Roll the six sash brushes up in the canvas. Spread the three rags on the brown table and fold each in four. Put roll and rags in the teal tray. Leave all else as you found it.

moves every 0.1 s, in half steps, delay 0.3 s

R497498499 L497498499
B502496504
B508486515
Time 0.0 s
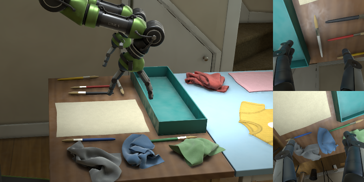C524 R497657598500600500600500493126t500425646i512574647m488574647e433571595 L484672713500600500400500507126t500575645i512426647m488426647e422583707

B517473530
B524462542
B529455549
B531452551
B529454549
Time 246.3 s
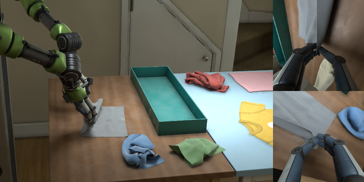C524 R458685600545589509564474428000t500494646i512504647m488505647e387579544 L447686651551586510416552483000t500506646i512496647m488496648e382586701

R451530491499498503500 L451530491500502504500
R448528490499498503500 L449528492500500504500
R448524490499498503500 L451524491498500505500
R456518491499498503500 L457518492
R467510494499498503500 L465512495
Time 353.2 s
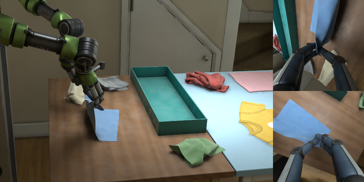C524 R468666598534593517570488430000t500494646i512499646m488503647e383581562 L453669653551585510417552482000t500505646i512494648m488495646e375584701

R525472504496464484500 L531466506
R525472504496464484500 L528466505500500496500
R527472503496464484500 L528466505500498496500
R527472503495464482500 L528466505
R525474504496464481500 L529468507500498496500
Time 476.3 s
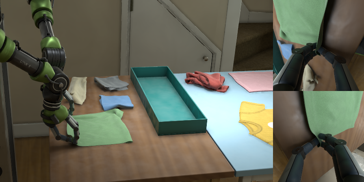C524 R447695579549586509585450516000t500496645i512508647m488505647e386577540 L435695633549587510415550483000t500506645i512494647m488495647e398589697

R490494499t500493500i500505500m500508500 L490494499t500505500i500493500m500492500
R493494499 L491496500
R496496500
R497498499 L497498499
hold
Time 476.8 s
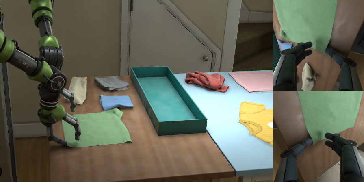C524 R445694578549587509585450516036t500473645i512526646m488526646e387576536 L433694633549587510415550483035t500527645i512475647m488475646e398589699

hold
hold
R497490499t500498500i500502500m500502500 L498490501t500502500i500498500m500498500
R496478497499500503500 L497478502499500503500
R501464497499500507500 L500464504498500505500i500498500m500498500
R506452499499500510500 L506452506499500510500
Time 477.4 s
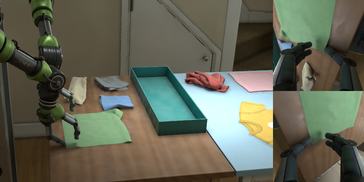C524 R444694578549586509585450516036t500473645i512526646m488526646e387575534 L432693633549587510415550483036t500527646i512474647m488474646e398589699

R517448502498500513500 L517448509496500514500
R526450506495500516500 L526450510497500515500
R538456506496500518500 L538456511496500518500
R546462508495500519500 L546462508496500518500
R552470507495500519500 L552470507496500518500
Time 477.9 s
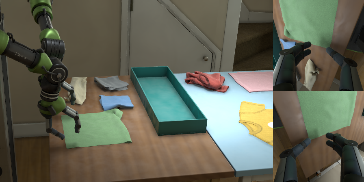C524 R445685578543590509588456517040t500471645i512528646m488528646e377574546 L433684634543590508412543482040t500529646i512472647m488472646e393587702

R556478510495500519500 L556478510496500518500
R556486510497500520500 L558486509496500518500
R558492513497500520500 L559492511498500517500
R558498513496500518500 L559498511498500517500
R558504513495500516500 L558504509498500517500
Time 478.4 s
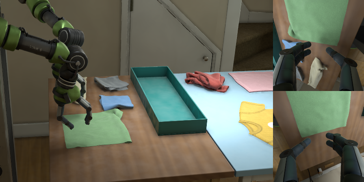C524 R456677579530595506593470518040t500471645i512528646m488528646e384581557 L444677636529596505406529481040t500529646i512472647m488472646e389589694

R547508510496500514500 L548508507498500513500
R534510508499500510500 L535510505500500509500
R519506505498500505500 L518506504500500504500
L508502502
hold
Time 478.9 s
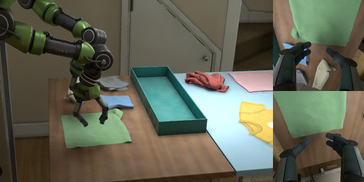C524 R468678582517598503597482519040t500471645i512528646m488528646e399587562 L456678638517599502403517481040t500529646i512472647m488472646e396591684

hold
hold
hold
hold
R497500499
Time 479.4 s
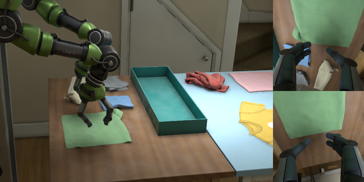C524 R469679582516599503597484519040t500471645i512528646m488528646e401588563 L458678638515599502403515481040t500529646i512472647m488472646e397591683

hold
hold
hold
R504502503t500501500 L503502501t500499500i500501500
R511506503499500503500t500504499i500497500m500498500 L511506503501500502500m500501500
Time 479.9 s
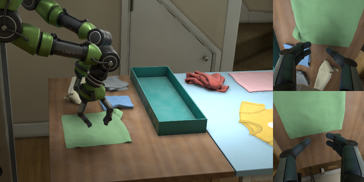C524 R469679582516599503597484519040t500471645i512528646m488528646e401588563 L458678638515599503403516481040t500529646i512472647m488472646e397591683

R520510507t500501500i500500501m500501500 L521510504500500504500
R527512508498500505500t500503500i500497500m500498500 L527512508498500505500
R531516510499500507500t500499500i500501500m500499500 L530516508498500505500
R531518510499500507500t500499500m500499500 L530518508499500507500
R528520509499500507500i500501500 L529520507499500507500
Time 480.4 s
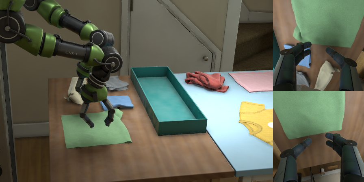C524 R471680583515599503597485519038t500473645i512527647m488528646e403588563 L460680639514599503403514481038t500528646i512473647m488473646e399591681

R527520508498500508500 L526522506498500508500
R525522507498500508500 L524524505498500508500
R523524508498500508500 L522526506498500508500
R520528507499500507500 L519528505499500507500
R517530506499500507500 L517528506499500507500
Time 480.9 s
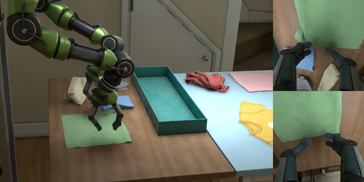C524 R479685585508600501598492519038t500472645i512527647m488527646e416591567 L467685640507600501402507481038t500528646i512473647m488473646e409591676

R514530504499500507500 L514530504498500505500
R512530505498500505500 L511532503498500505500
R509532504 L506534503
R505534502499500503500 L505532502499500503500
R503528501 L503526501
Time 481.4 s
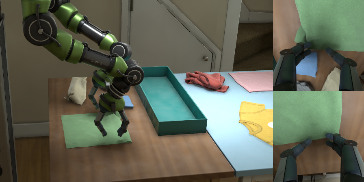C524 R483692586502600501598498519038t500472645i512527647m488527646e427591570 L471692641502600500402502481038t500528646i512473647m488473646e419590672

R500520500 L500520500
R498512501 L498512501
hold
hold
Rt500500501m500501501 L498502501501500502500
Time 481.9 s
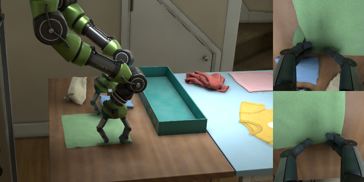C524 R484697587501600500598499519038t500472645i512527647m488527646e433591572 L472697642500600499402500481038t500528646i512473647m488473646e425589670

hold
Li500499500
Rt500503500i500496500m500496500 Lt500495500i500504500m500503501
Rt500505500i500495500m500495500 Lm500504501
Ri500495500 Lt500495500i500505500m500504500
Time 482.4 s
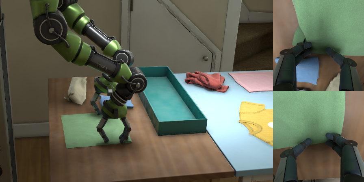C524 R484697587501600500598499519038t500472645i512527647m488527646e433591572 L472697642500600500402500481037t500528646i512474646m488473646e426589670

Rt500505500i500495500m500495500 Lt500495500i500505500m500505500
R499504498500500500500t500504500i500495500m500496500 Lt500495500i500505500m500505500
Rt500504500i500495500m500496500 Lt500495500i500505500
Rt500504500i500496500m500496500 Lt500494500i500505500m500504500
Rt500504500i500496500m500496500 Lt500494500i500505500m500504500
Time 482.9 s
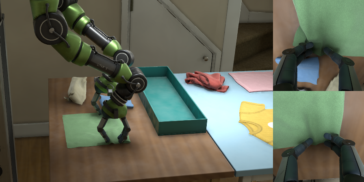C524 R484697587500600500598500519026t500477645i512521646m488521646e433591572 L472697642500600500402500481025t500521646i512480646m488478646e426589670

Rt500504500i500496500m500496500 Lt500494499i500505500m500504500
Rt500504500i500496500m500496500 Lt500494499i500505500m500504500
Rt500504501i500496501m500496501 Lt500495500i500505500m500504500
Ri500496501 L496502500t500496500i500504500
R496504500t500504500i500495500m500496500 Lt500495500i500505500m500504500
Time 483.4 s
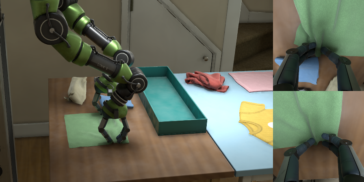C524 R484697587500600500598500519015t500483645i512515646m488515646e433591572 L472697642500600500402500481011t500513645i512487646m488484646e426589670

R496506500t500505500i500494500m500495500 Lt500495500i500505500
Ri500495500m500495500 Lt500494500i500505500m500504501
Rt500504500i500495500m500496500 Lt500494500i500505500m500504501
Rt500504500i500495500m500495500 Lt500496499i500506500m500505500
Rt500504500i500495500m500496500 Lt500498498i500506499m500501499
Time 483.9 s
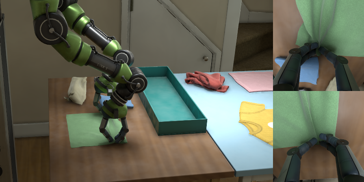C524 R484697587501600500598499519003t500489645i512509647m488509646e433591572 L472697642500600500402500481003t500509646i512492647m488487647e426589670

Rt500502500i500495500m500496500 Lt500496498i500502499m500503499
Rt500499500i500499500m500495500 Lt500490496i500505497m500506498
Rt500501500i500499500m500499500 Lt500486494i500508496m500510497
Rt500506498i500495498m500496498 Lt500483493i500511495m500512496
Rt500511495i500492496m500493496
Rt500514493i500489495m500491495 Lt500485493
Rt500513494
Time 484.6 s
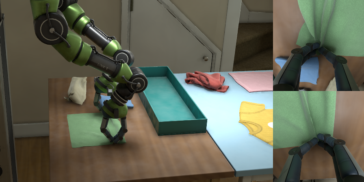C524 R484697587500600500598500519000t500490646i512505647m488504647e433591572 L472697642500600500402500481000t500507646i512495647m488489646e426589670

Ri500491496
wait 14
Rt500509496i500494497m500495497
Rt500496499i500507500m500507500
R497504499499500498500t500482501i500521501m500521501
Rt500477502i500525501m500525501
R497502499501500497500t500476502i500525501m500525501
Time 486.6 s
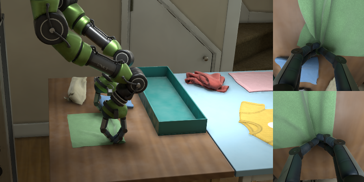C524 R484698587500600500598500519000t500492644i512505645m488505646e434591572 L472697642500600500402500481000t500506646i512494647m488489646e426589670

Rt500481501i500520500m500519500
Rt500485500i500514500m500513499
Rt500488501i500509500m500505500
R495504498499500498500t500500501i500500501m500498500
Rt500509500i500493500m500491500
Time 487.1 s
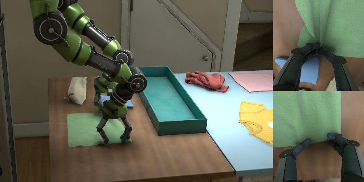C524 R484697587501600501598499519049t500468644i512533646m488535646e433591572 L472697642500600500402500481000t500506646i512494647m488489646e426589670

R495504498501500497500t500514498i500489499m500488499
Rt500514497i500489498m500489498
R497504499501500497500i500492499m500492499
Rt500503500i500496500
Rt500500501i500498501m500499501
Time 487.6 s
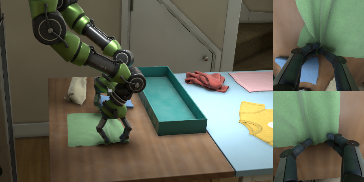C524 R484698587502600501598498519030t500478643i512526645m488526645e432591571 L472697642500600500402500481000t500506646i512494647m488489646e426589670

R496502500499500498500t500498502i500500501
R496502500i500500501m500501501
Rt500497502
Ri500500501
hold
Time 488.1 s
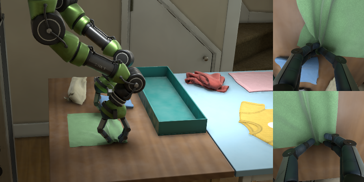C524 R484698587504600501598496519024t500482643i512523645m488522646e431591571 L472697642500600500402500481000t500506646i512494647m488489646e426589670

hold
Ri500501501
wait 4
R496500500t500496502m500501501
R496496500t500492502i500504501m500504501
R496490500t500489502i500507501m500506501
R497484502501500502500t500489501i500508500m500507500
R495480503
R493480504i500503500
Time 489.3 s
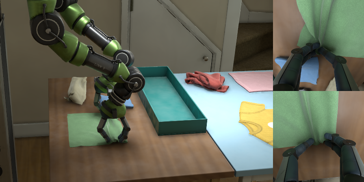C524 R483697587504600501598496519034t500475645i512526647m488526647e430591571 L472697642500600500402500481000t500506646i512495647m488490646e426589670

R487484505498500501500i500501500
R485488506
R485498506
R488506507
R491510505
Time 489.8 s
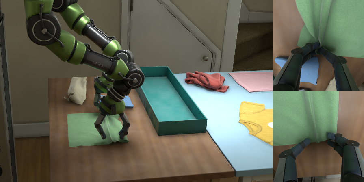C524 R482693587502600500598498519046t500468646i512531647m488531647e427591570 L472697642500600500402500481000t500506646i512494647m488490646e426589670

R495510503
hold
hold
hold
R498506501
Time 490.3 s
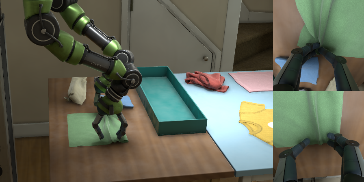C524 R480695588502600500598498519046t500468646i512531647m488531647e427591570 L472697642500600500402500481000t500506646i512495647m488490646e426589670

R498512501
R498516501
R500514500
R497510499
hold
hold
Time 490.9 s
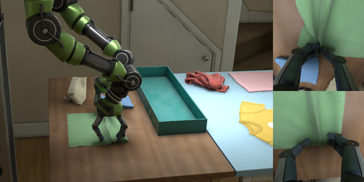C524 R480697588502600500598498519046t500468646i512531647m488531647e429591571 L472697642500600500402500481000t500506646i512495647m488490646e426589670

Rt500499500
hold
Rt500504500i500496500m500496500
Ri500495500m500495500
Ri500495500m500495500
R500504500t500504500i500495500m500495500
Rt500504500i500495500m500495500
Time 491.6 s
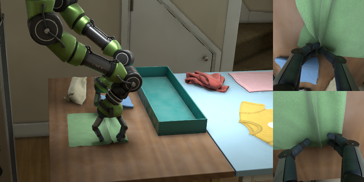C524 R480697588502600500598498519043t500469645i512529647m488530647e429591571 L472697642500600500402500481000t500506646i512495647m488490646e426589670

Ri500495500m500495500
Rt500504500i500495500m500495500
Ri500495500m500495500
Rt500504501i500495500m500495500
Ri500495500m500495500
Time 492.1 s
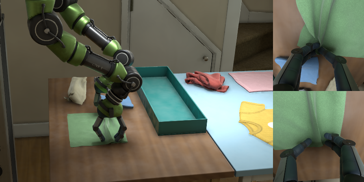C524 R480697588502600500598498519032t500473645i512522647m488523646e429591571 L472697642500600500402500481000t500506646i512495647m488490646e426589670

Rt500504500i500495500m500495500
Rt500505500i500495500m500495500
Ri500495500m500495500
Rt500504500i500495500m500495500
Rt500504500i500495500m500495500
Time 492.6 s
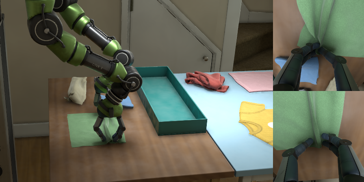C524 R480697588502600500598498519020t500478645i512515647m488515646e429591571 L472697642500600500402500481000t500506646i512495647m488490646e426589670

Ri500495500m500495500
Rt500504501i500495500m500495500
Ri500495500m500495500
Rt500499500i500495500m500494500
Ri500495500m500494500
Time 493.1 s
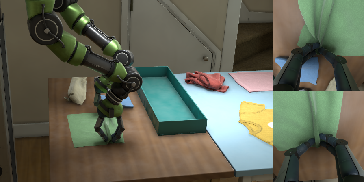C524 R480697588502600500598498519009t500483645i512508647m488509647e429591571 L472697642500600500402500481000t500506646i512495647m488490646e426589670

R497506499i500495500m500493499
Rt500503499i500498498m500497498
Rt500509498i500495497m500494497
Rt500514495i500492495m500491495
Rt500513495
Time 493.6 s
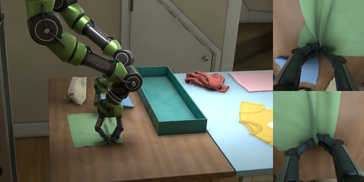C524 R481697588503600500598497519004t500482645i512502647m488504647e429591571 L472697642500600500402500481000t500506646i512495647m488490646e426589670

Rm500491496
Ri500492496
hold
hold
hold
hold
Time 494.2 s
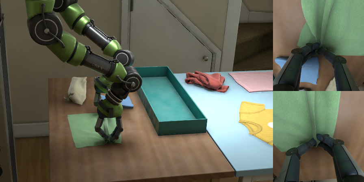C524 R480697588503600500598498519000t500487644i512501646m488503646e429591571 L472697642500600500402500481000t500506646i512495647m488490646e426589670

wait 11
R497496499501500497500 L496498500501500497500
R495490498502500495500 L496492500501500493500
R492482498503500489500 L491482500502500487500
R487474498503500485500 L486474499504500482500
R483468498504500479500 L481468499506500478500
R480466497505500476500 L478466498505500476500
R479468496505500476500 L477468497504500475500
R479470496505500476500 L477470497504500475500
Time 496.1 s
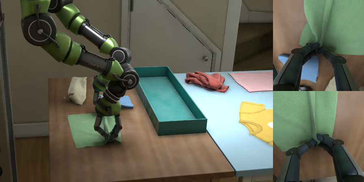C524 R479694588509600502598490519000t500488643i512501645m488503646e419591568 L471694641508600501402508481000t500506646i512494647m488492646e415591674

R479472496504500475500 L476472498506500474500
R476474495506500474500 L476472498505500472500
R476474495505500472500 L472474495505500472500
R474474494505500472500 L472474495503500473500
R472474495505500472500 L470476496505500472500
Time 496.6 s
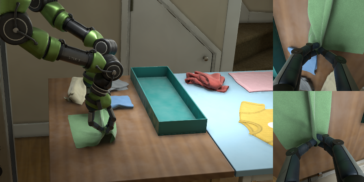C524 R476688588526597505595474518000t500488643i512501645m488503646e406589563 L467687641525597505405526482000t500506646i512494647m488492646e403591679

R474476494506500474500 L472478495504500475500
R476480495505500476500 L476482498503500477500
R484486495504500482500 L483486498502500483500
R489492497 L490492499501500490500
R497496499502500495500 L496496500502500495500
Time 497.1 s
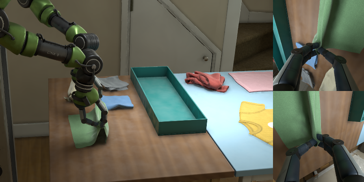C524 R471682587545589509587454517000t500488643i512501645m488503646e391584555 L462682640545589509413546483000t500506646i512494647m488492646e392590689

hold
hold
hold
hold
hold
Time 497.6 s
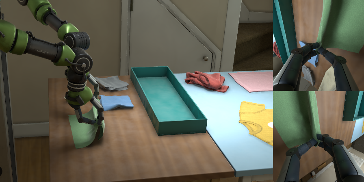C524 R469680586553584510583446516000t500488643i512501645m488503646e386581551 L460679639552585510417553483000t500506646i512494647m488492646e390589693

hold
hold
hold
hold
hold
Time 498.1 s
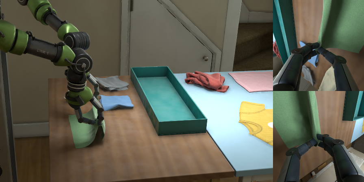C524 R469680586553584510583446516000t500488643i512501645m488503646e386581551 L460679639552585510417553483000t500506646i512494647m488492646e390589693

hold
hold
hold
R500496500501500497500 L498498501501500497500
R500492500501500493500 L498494501501500493500
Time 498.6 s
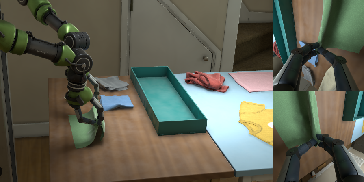C524 R469680586553584510583446516000t500488643i512501645m488503646e386581551 L460679639552585510417553483000t500506646i512494647m488492646e390589693

R497488499502500487500 L498488501502500487500
R497484499503500485500 L498484501505500484500
R499480498504500482500 L499482503505500481500
R502478499504500479500 L499482503505500481500
R499480498504500479500 L501482502504500482500
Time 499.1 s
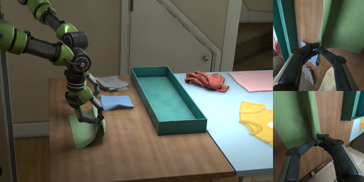C524 R469679586556582511581443516000t500488643i512501645m488503646e385580549 L460678639555583510419556484000t500506646i512494647m488492646e390589695

R500480500504500482500 L501484502504500482500
R500482500503500485500 L499486503503500485500
R500486500502500487500 L499488503502500487500
hold
hold
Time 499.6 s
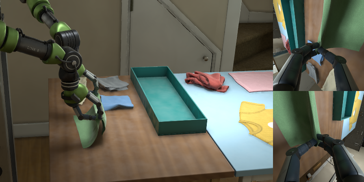C524 R469674586568573513571431513000t500488643i512501645m488503646e382576542 L460674639567573513429569486000t500506646i512494647m488492646e390588700

hold
hold
hold
hold
hold
